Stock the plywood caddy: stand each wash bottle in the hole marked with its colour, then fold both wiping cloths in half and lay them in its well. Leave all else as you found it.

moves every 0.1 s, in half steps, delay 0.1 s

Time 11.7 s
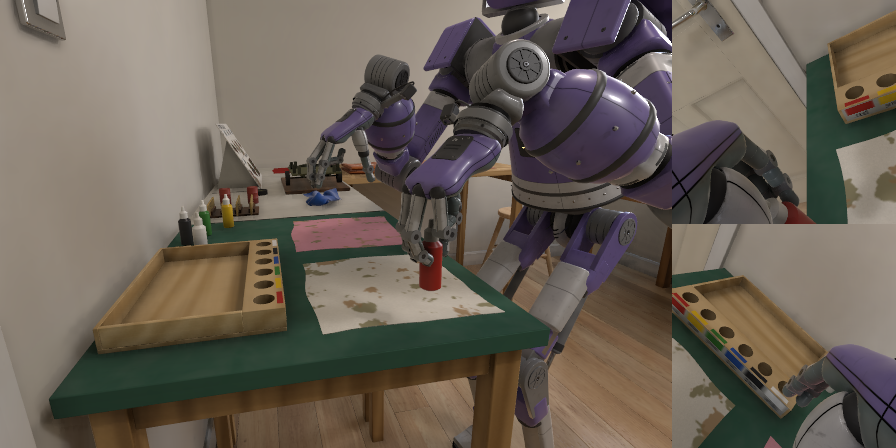C515 R502527434500600500408500460096t515488623i523606624m506606625r490540566e538531495 L523537358500600500583500556021t515472624i523436625m506437625r490458558e608522369

L394500512500516500500t500491498i500503499
L394500512500516502500t501490498i500504499m500506498r500499499
L394500510500516502500t501489497r500499499
L394500510500514502500
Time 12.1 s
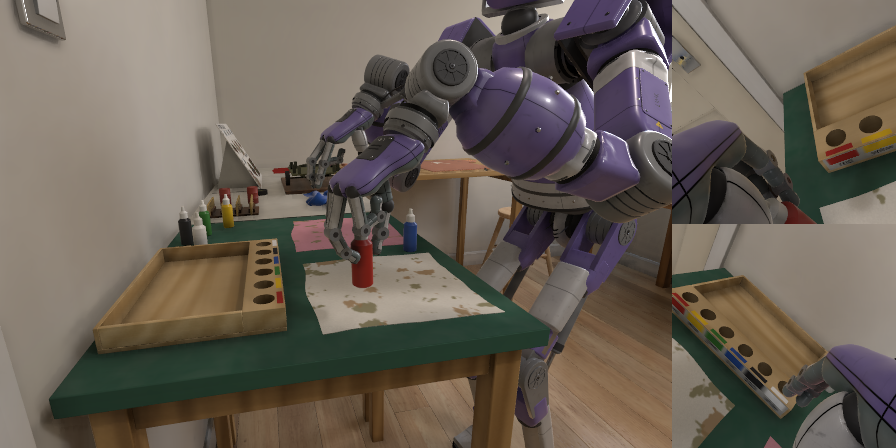C515 R502527434500600500408500460096t515488623i523606624m506606625r490540566e538531495 L501537360501600500589499546021t515472624i524436625m507437625r490457557e588518373

L394500512500514502500
L404506512500514502500
L419514509500512502500
L444516505498508502500
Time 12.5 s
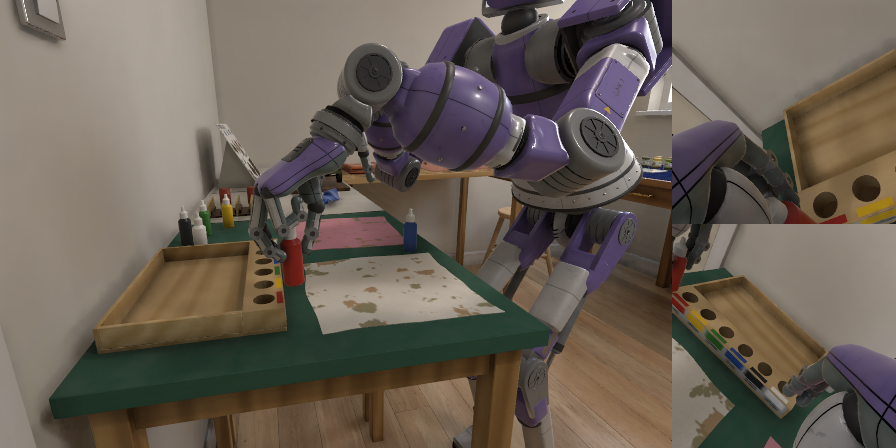C515 R502527434500600500408500460096t515488623i523606624m506606625r490540566e538531495 L480538363501600501593499536020t516471624i524436625m507437625r490457556e572509379

L467514504497504504500
L484510501499502504500
Lt500492498i499503499
Lt500494499i500502500m499505498
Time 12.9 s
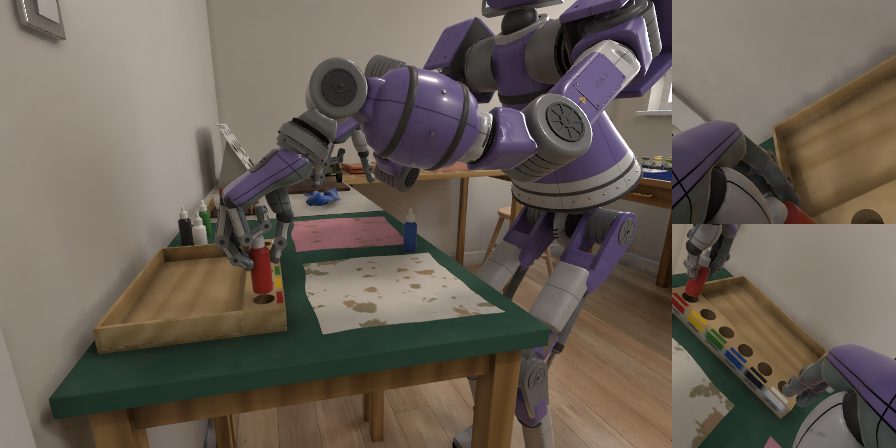C515 R502527434500600500408500460096t515488623i523606624m506606625r490540566e538531495 L473540363500600500594500533020t516472624i524436625m507437625r490457556e568507381

hold
hold
L502504500
L502508498
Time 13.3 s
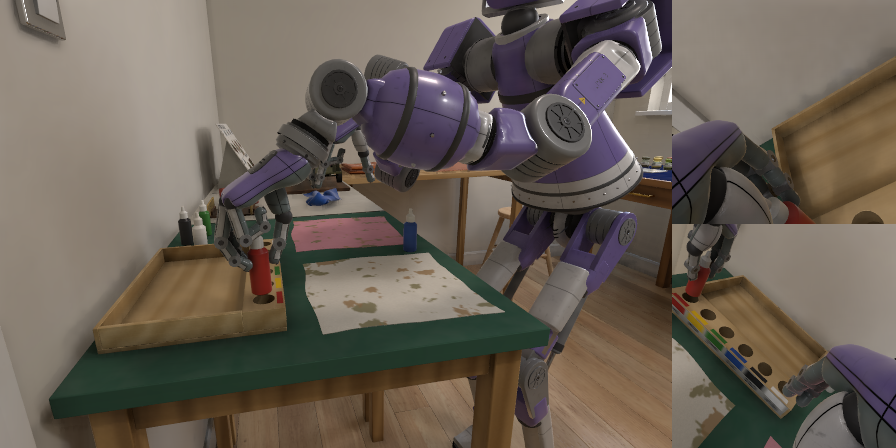C515 R502527434500600500408500460096t515488623i523606624m506606625r490540566e538531495 L473540363500600500594500533021t515472624i524436625m506437625r490457556e569508381

L502510498
L502512498
L502516500
L500522500
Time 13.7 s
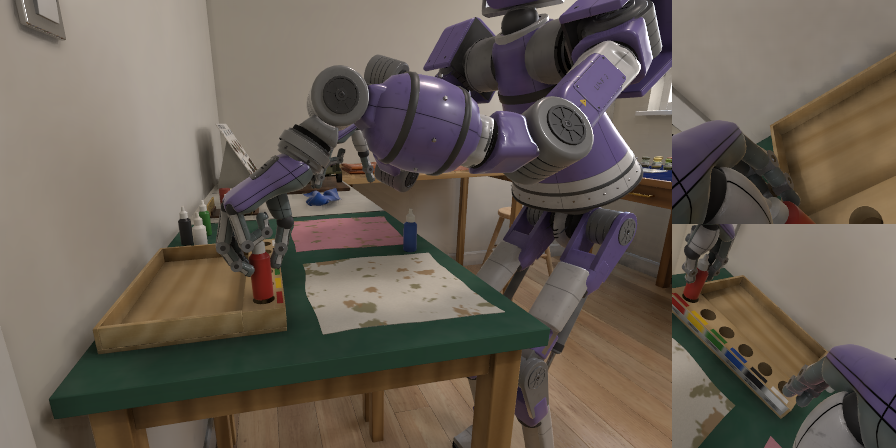C515 R502527434500600500408500460096t515488623i523606624m506606625r490540566e538531495 L473542363500600500594500533021t515472624i524436625m506437625r490457556e569509382

L500528500
L500530500
L500524500
L500516500
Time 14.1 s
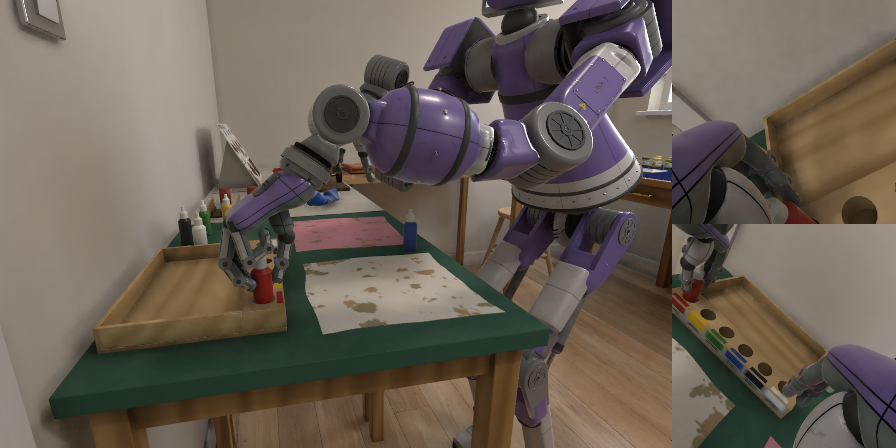C515 R502527434500600500408500460096t515488623i523606624m506606625r490540566e538531495 L474548363500600500594500533021t515472624i524436625m506437625r490457556e570511383

hold
hold
L500500500
hold
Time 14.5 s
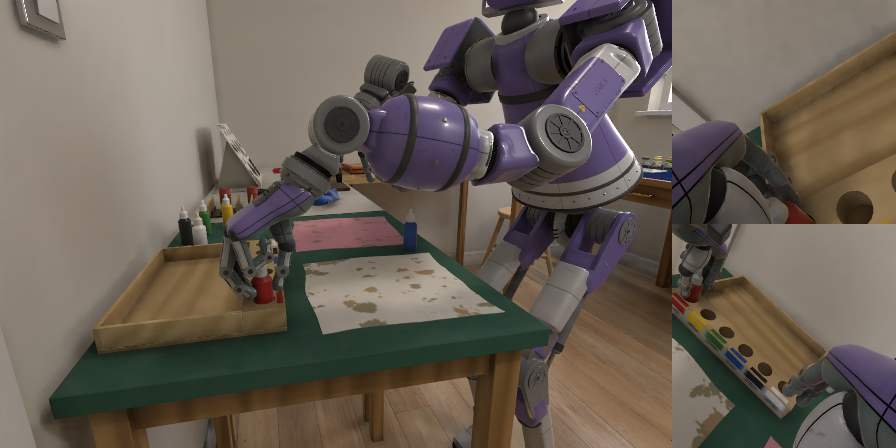C515 R502527434500600500408500460096t515488623i523606624m506606625r490540566e538531495 L473550363500600500594500533021t515472624i524436625m506437625r490457556e570511383

Lt499495499m500504498
Lt500498500i500501500m500501500
Lt500501500i500499500m500499500
Lt500501500i500498500m500498500
Lt500502500i500497500m500498500
Lt500502500i500497500m500498500
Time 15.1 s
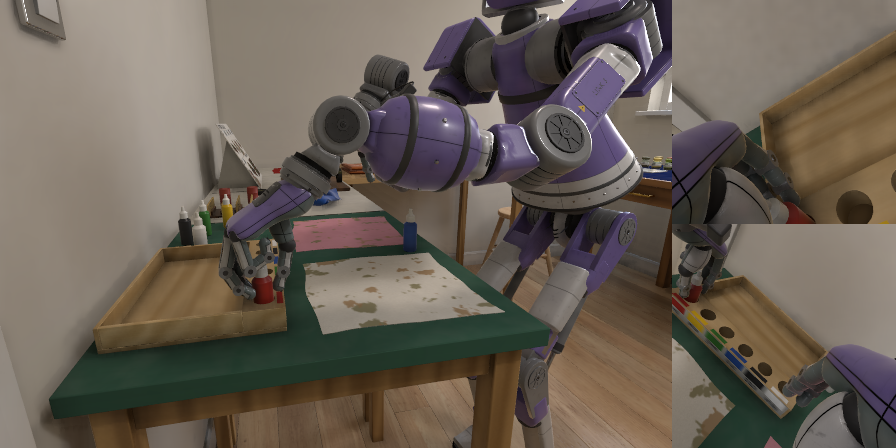C515 R502527434500600500408500460096t515488623i523606624m506606625r490540566e538531495 L474550363500600500594500533024t515474625i524434625m506435625r490457556e570511383

Lt500505500i500495500m500494500r500501501
Lt500504500m500494500r500501505
Lt500502500r500503507
Lr500502507
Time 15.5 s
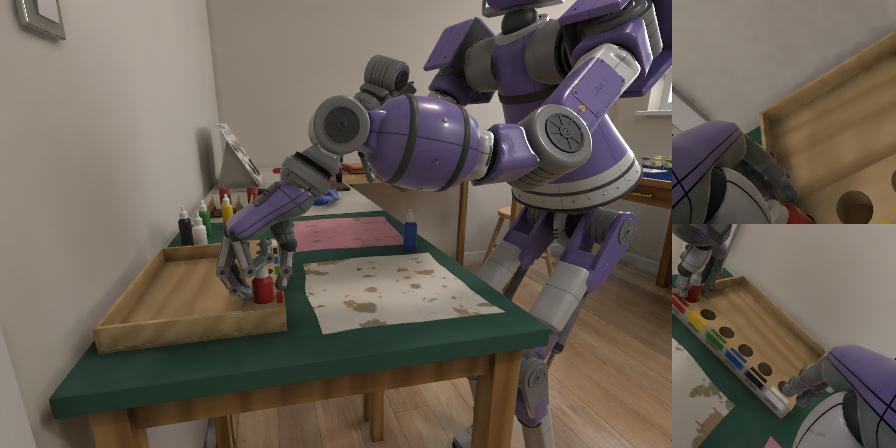C515 R502527434500600500408500460096t515488623i523606624m506606625r490540566e538531495 L473550363500600500594500533034t515478625i524429625m506430625r490458559e570511383

R498500502t500503501i500494501m500497500 L500498500t500501500i500498500m500498500r500501505
R491500506t500508501i500489501m500492500 L500490500t500504500i500495500m500495500
R481502513500502502500t500512501i500486501m500488500e484494521 L500478500
R464504526500504502500t500511500i501488500m500488500e467486546 L500456500
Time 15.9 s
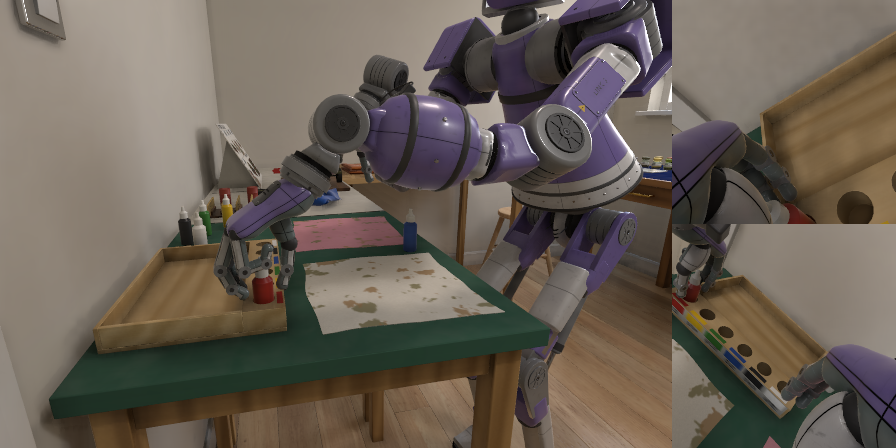C515 R501527435500600500408500460089t515494624i523596626m506600625r490540566e537531497 L474548363500600500594500533040t515480625i524425625m506426625r490460565e570510382

R446506538499504504500t500511500i501489500m500488500e459480563 L502438500
R429506551497506504500t500513500i500489500m500488500e469482565 L508432500500498500500
R420506556497508506500t500514500i500489500m500488500e483490558 L523444498500496500500
R415508559499508506500t500511500i500495500m500490500 L546462493500494500500
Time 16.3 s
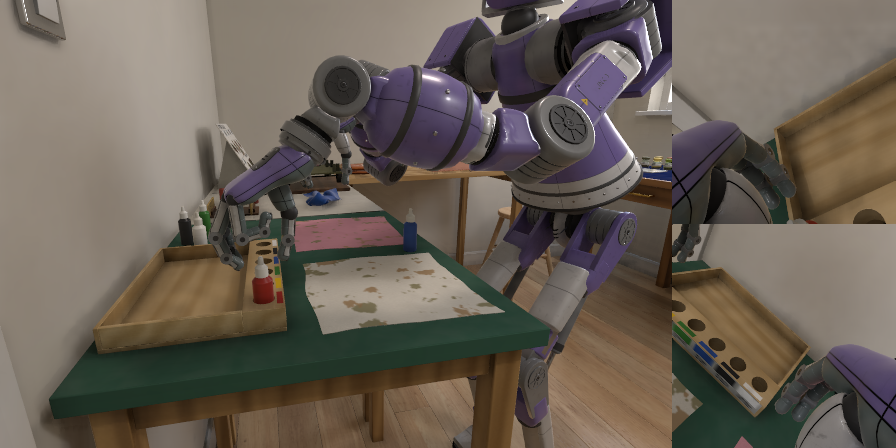C515 R488528444497600499407497464058t515509624i524581626m506584625r490540566e530527510 L475536363499600500594501534043t515482624i524424625m506424625r490459565e570508380

R415508559499506506500t500503500i500496500m501495500 L567482491500490498500
R413508560497508506500t500502500m501497500 L586490486500486498500
R415508561497508506500t500502500i500497500r500500499 L597494484500484498500
R417508559498508508500t500510499i499494499m500494499r500500497 L603496485500484498500
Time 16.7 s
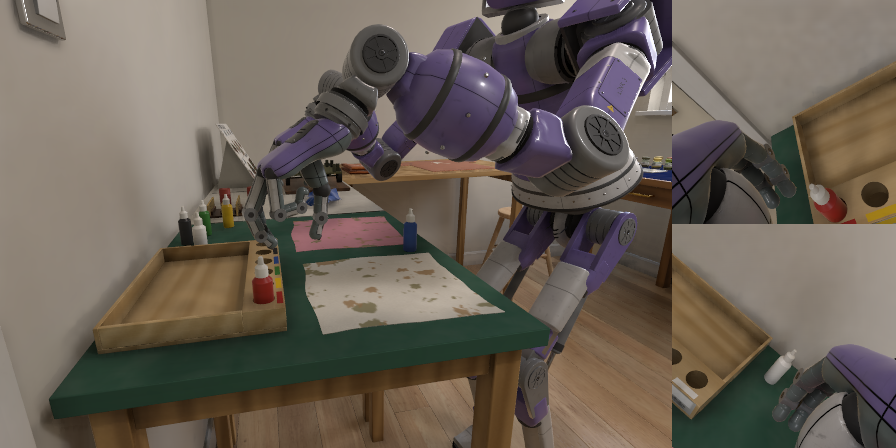C515 R470530456494600498405493469045t515516624i524576626m507577625r490540566e528525519 L490532361499600499591501542043t515482624i524424625m506424625r490459566e583515374

R415508559498508508500t500501500i500499500m500499500r500500499 L605496486502484498500e583524469
R413508560499508506500i500502500r500500501 L607496484502484498500e587518470
R417508559499506506500 L603496483500484498500
R415508561498508508500 L605496486500482498500
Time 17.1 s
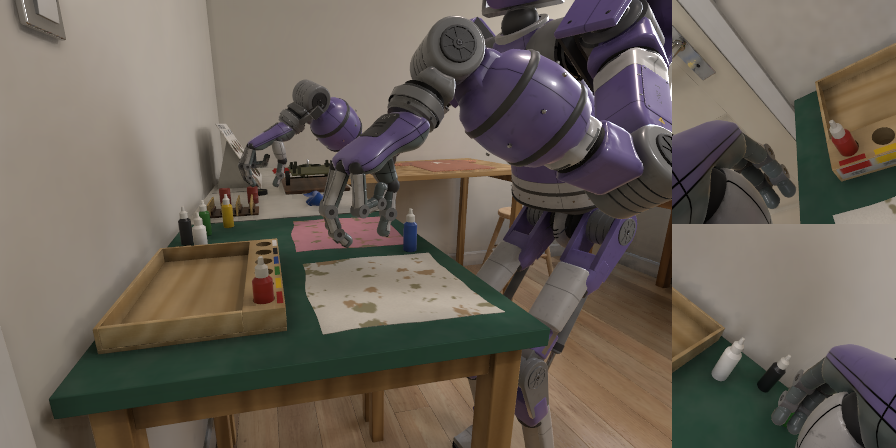C515 R452531469490599497404489474041t515519624i524574625m507575625r490540566e526522524 L512531357499600500585501552043t515482624i524424625m506424625r490459566e601519368

R415508559498508508500i500501500 L605496486500482498500
R418508555499508506500 L605494484500484498500
R425508553499506506500 L605494484502484498500
R443506540499504506500 L592496487502486498500
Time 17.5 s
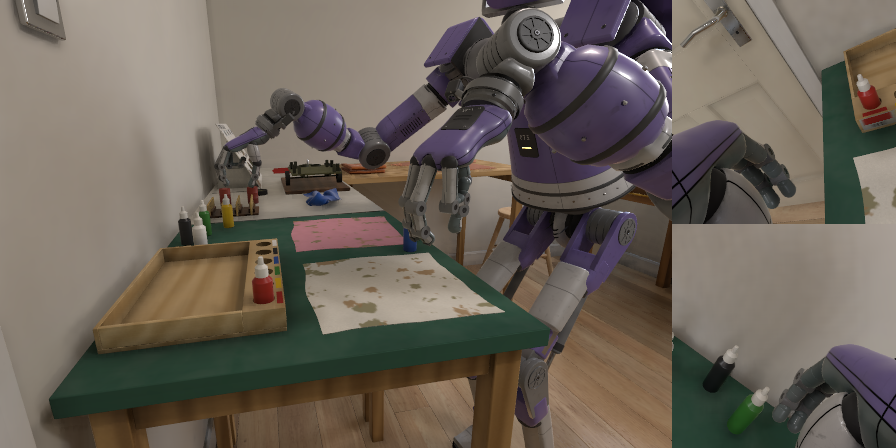C515 R434533481486599497403485479043t515518624i524576625m507575625r490540566e522517526 L534529354499600499578501562043t515482624i524424625m506424625r490459566e620520365

R460504529499504504500 L580498489500488498500
R477502516 L557498491500490498500
L534500494
R498500500500500502500 L515500497500496498500
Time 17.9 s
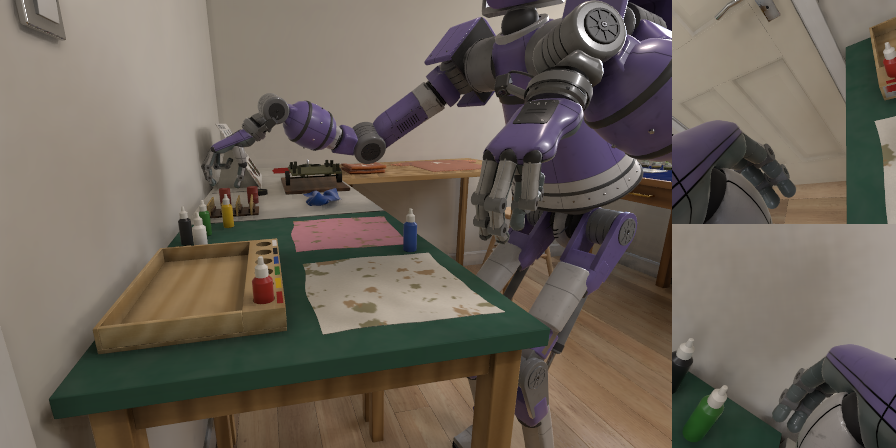C515 R426533486484599497403483481043t515518624i524576625m507575625r490540566e520515526 L549529352499600500573501568043t515482624i524424625m506424625r490459566e631520366

R500502500
hold
hold
R498508498
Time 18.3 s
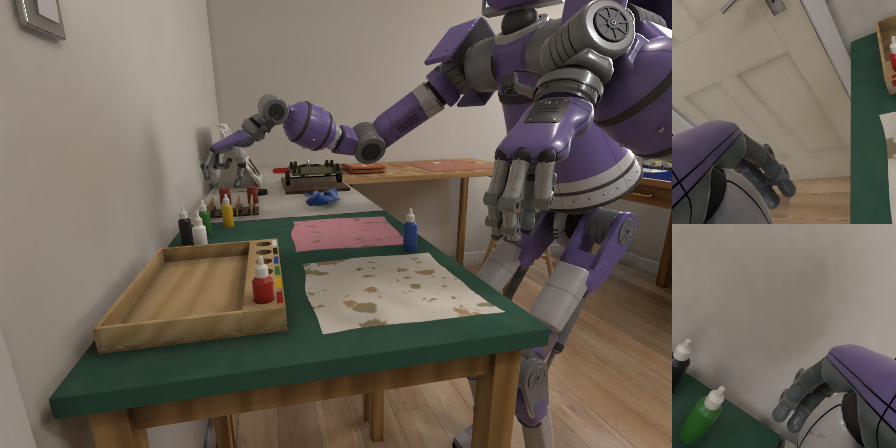C515 R426534487483598497403483481043t515518624i524576625m507575625r490540566e520515526 L550529352500600500572500569043t515482624i524424625m506424625r490459566e632520366

R496520497
R498540498
R500554500
R502562500
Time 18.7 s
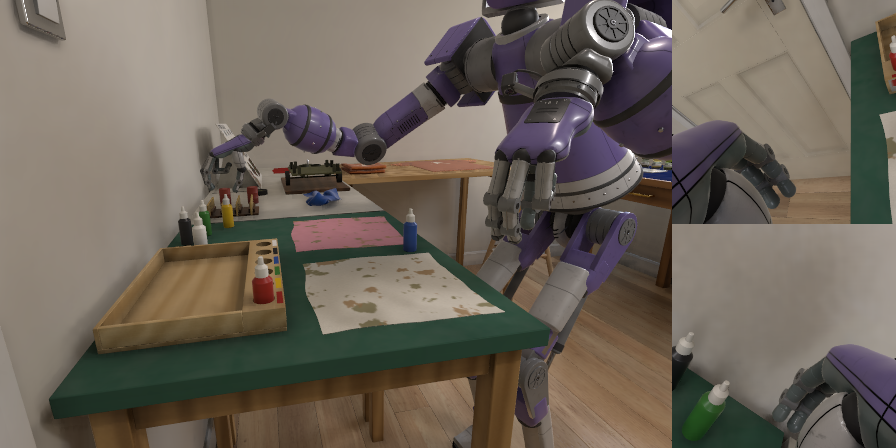C515 R426539486483599497403483481043t515518624i524576625m507575625r490540566e522517526 L550529352500600500572500569043t515482624i524424625m506424625r490459566e632520366

R500560500t500503500i500497500m500497500
R500546500t500505500i500495500m500495500
R500528500t500505500i500495500m500495500
R500514500t500502500i500499500m500499500
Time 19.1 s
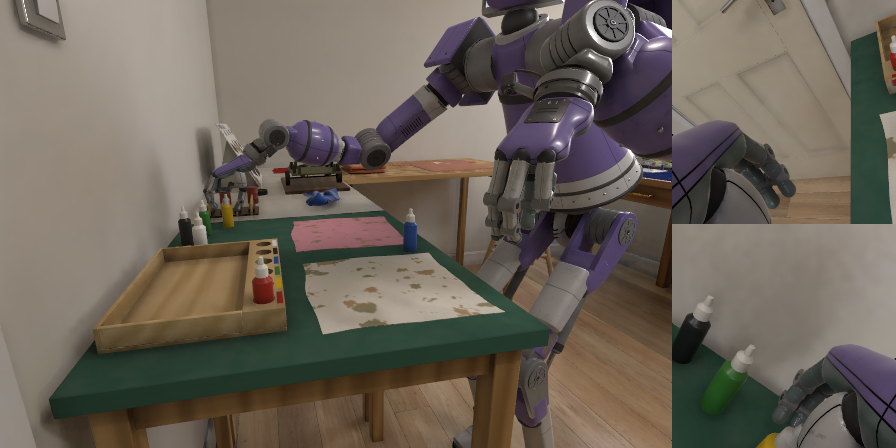C515 R426550486483599497403483482036t515521624i524572625m507572625r490540566e524520525 L550529352500600500572500569043t515482624i524424625m506424625r490459566e632520366

Rt500506499i500497499m500497499r500500499
Rt500501500i500499500m500499500r501500500
Rt500504499i500497499m500497499r500500499
Rt500507498i500496499m499496499r500500497
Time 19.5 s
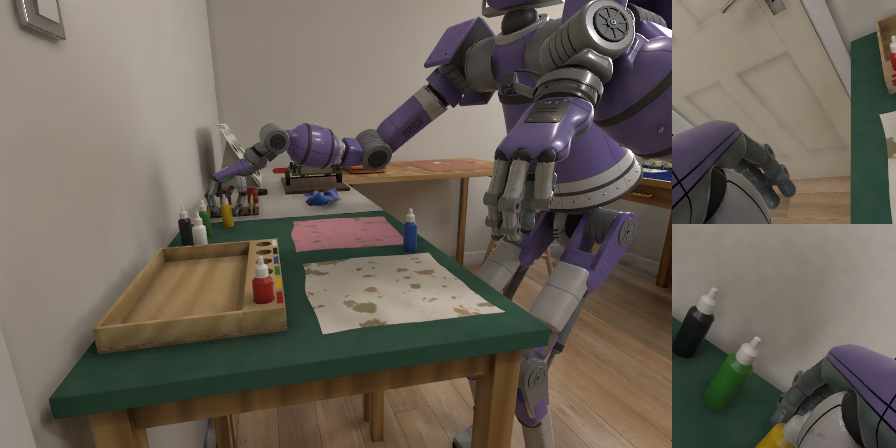C515 R426552486483598497403483482029t515525624i524570625m507569625r490540566e524520525 L550529352500600500572500569043t515482624i524424625m506424625r490459566e632520366

Rt500501500i500499500m500499500r500500501
Rt500498501i500498501m500497501
Rt500496501i500503501m500497501r500500502
Rm500496500
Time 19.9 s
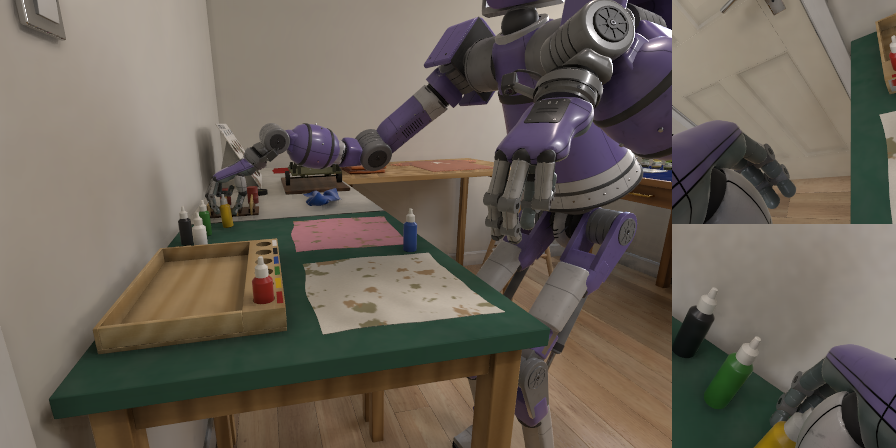C515 R426552486483598497403483482026t515526624i524567625m506566625r490540566e524520525 L550529352500600500572500569043t515482624i524424625m506424625r490459566e632520366

Rm500495500
Rm500495500
Rm500495500
R500498500t500505499i500498499m500500499r500500499
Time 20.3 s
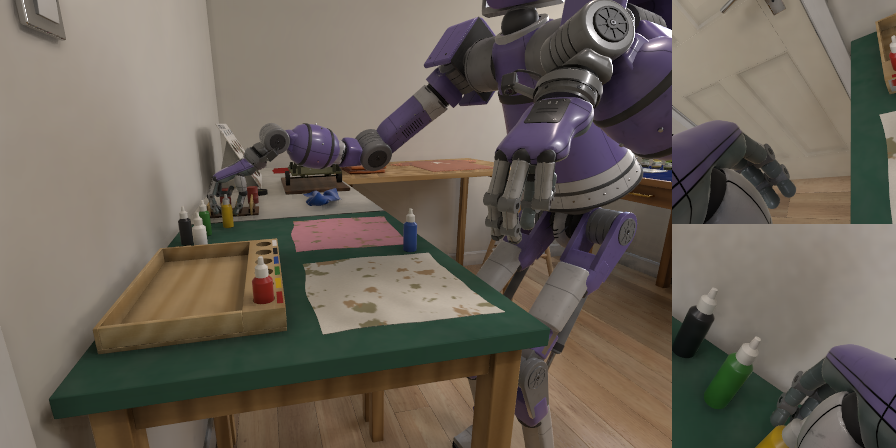C515 R426552486483598497403483482027t515523624i524571625m506561626r490540566e524520525 L550529352500600500572500569043t515482624i524424625m506424625r490459566e632520366

R500490500t500507499i500497499m500500499r500500497
R500476500t500507499i500497500
R500450500t500504500m500497499r500500497
R500428500r500500497
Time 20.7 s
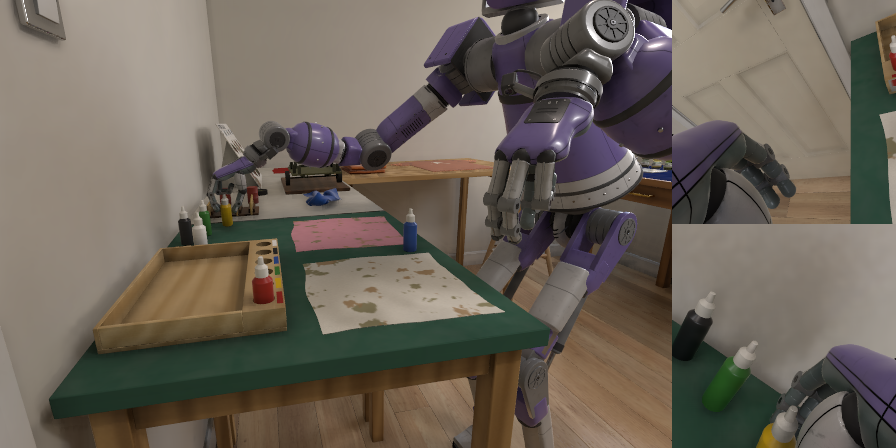C515 R426548486483598497403483481022t515527624i524568625m506562625r490540563e523519525 L550529352500600500572500569043t515482624i524424625m506424625r490459566e632520366

R500412498t500503500i500498500m500495499r500500497
R503412493t500505499i500498500r500501498
R509422477500498500500t500506499i500497500m499495499r500501498e478470496
R516446460500496498500t500507498m499495498e484480487
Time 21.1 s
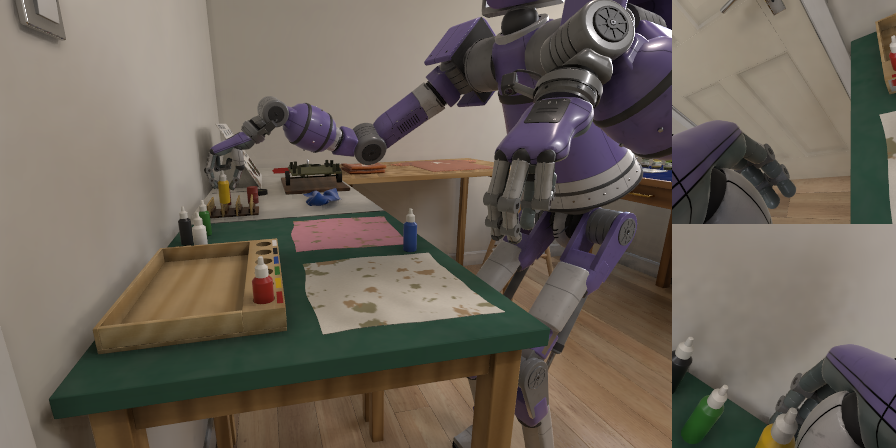C515 R426531485483598496403482481022t515527624i524566625m507561626r490541560e519513525 L550529352500600500572500569043t515482624i524424625m506424625r490459566e632520366

R525466436500492498500t500508498i499497499m500494498r500501498
R533488417500490498500r500501498
R537496405500488500500
R539500404500488500500r500501499
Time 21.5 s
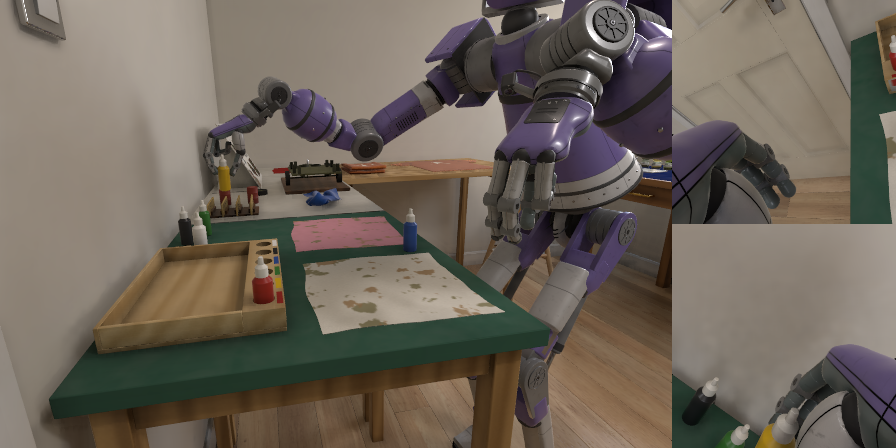C515 R432525471484599496404483476020t515527624i523565625m507560626r490542558e518513518 L550529352500600500572500569043t515482624i524424625m506424625r490459566e632520366

R542500398500488498500
R542500400500488498500
R540498400500488498500
R540498400500488500500
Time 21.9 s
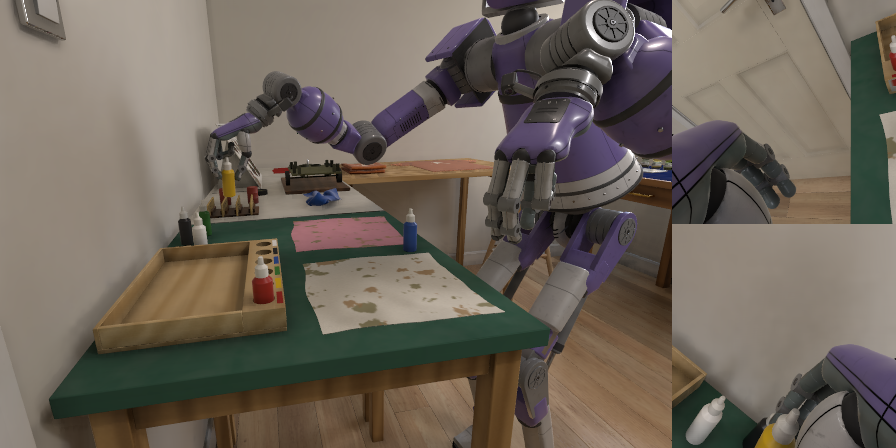C515 R440525452485599495406484468020t515527624i523565625m507560626r490543557e518514509 L550529352500600500572500569043t515482624i524424625m506424625r490459566e632520366

R542500398500488500500e502492447
R541500402500488500500e496482458
R542498400500488498500e497476453
R539498404500490498500e503480444
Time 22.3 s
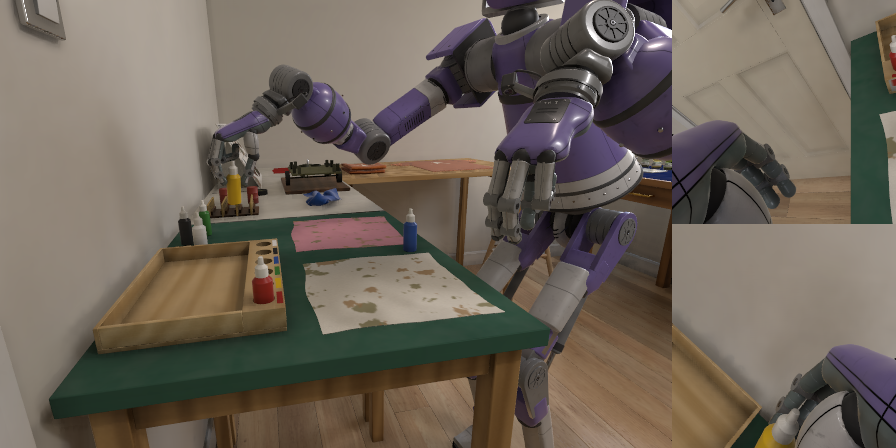C515 R450525428486599494410485459020t515527624i523565625m507560626r490543557e518510496 L550529352500600500572500569043t515482624i524424625m506424625r490459566e632520366

R540500402498488500500t499508498r500500499e510484437
R540500400498488500500e513482435
R540498402500488500500m499494497e513472435
R541500402500488498500t500510498e507460442
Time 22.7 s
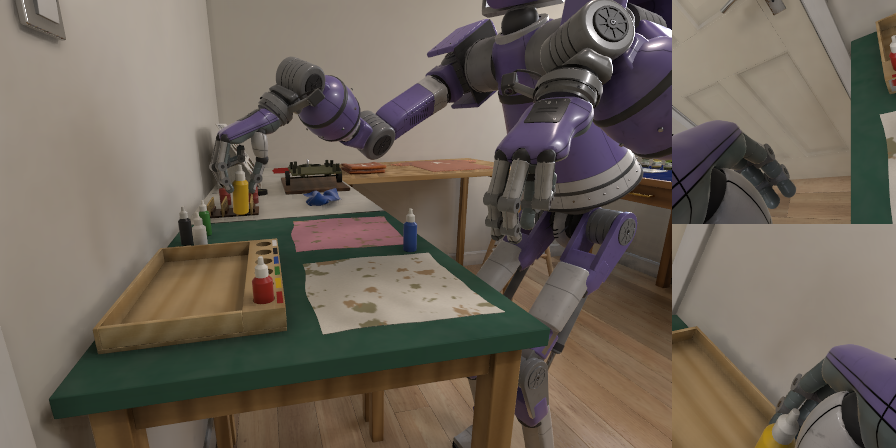C515 R458525407487599493413486452020t515527624i523565625m507560626r490543556e521506482 L550529352500600500572500569043t515482624i524424625m506424625r490459566e632520366

R542498398500488500500t500511497i500497499m499493497e502446445
R541500402500488500500e502440447
R538502408500488500500e511440445
R532506421498490500500e517446444
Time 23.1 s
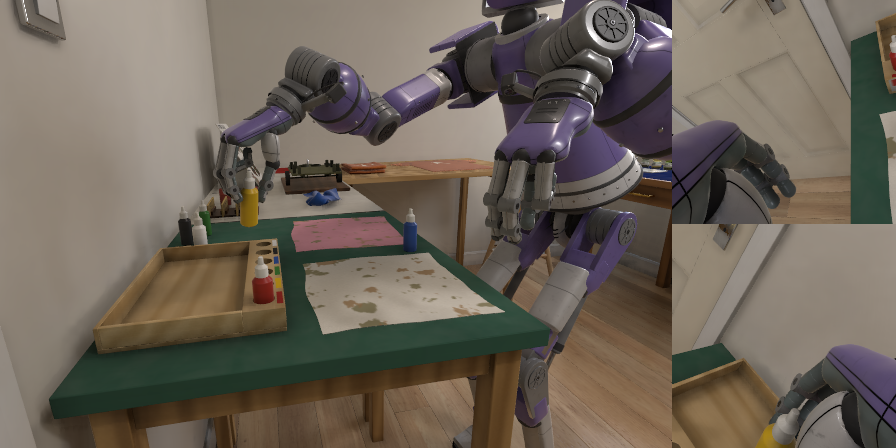C515 R467525386488599493418486444020t515528624i524565625m506560625r490543556e522494470 L550529352500600500572500569043t515482624i524424625m506424625r490459566e632520366

R524520441498494500500e519462455
R515538462498496500500e518482469
R508556481e512498482
R503564494e508510491
